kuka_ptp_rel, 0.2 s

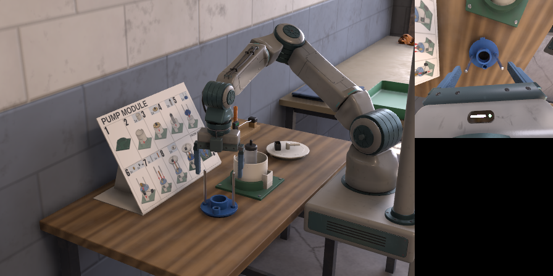R joints -163 -57 -94 114 -61 75 161, 400 286 123, 0 -1 -100, -94 -35 0, 109. Torso joints 528. Base. Camera -380 1515 808, 51 -77 -37, -83 -55 -1

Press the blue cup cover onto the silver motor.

PTP_REL {A1 -0.10, A2 -7.18, A3 2.98, A4 1.13, A5 -6.15, A6 4.57, A7 3.78}
SET_torso({t1 1.1})
